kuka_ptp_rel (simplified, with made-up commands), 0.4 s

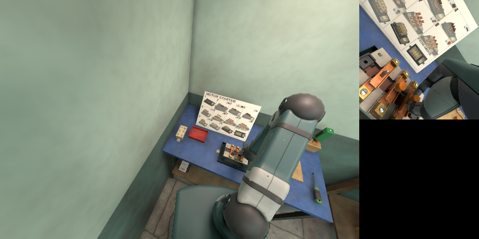R joints 30 53 129 -41 -15, 444 -213 107, -3 -16 -99, 95 -30 2, 4, tips 15 34 124, 16 60 125, 7 45 64. Torso joints 811. Base. Camera 15 180 956, 62 6 -78, 9 -100 0

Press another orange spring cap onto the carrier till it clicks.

GRIP(9.9)
SET_thumb({thumb_x -1.1, thumb_y -4.7, thumb_z 0.1})
SET_index({index_x -0.2, index_y 5.5, index_z 0.1})
SET_middle({middle_x 0.0, middle_y 0.0, middle_z 1.6})
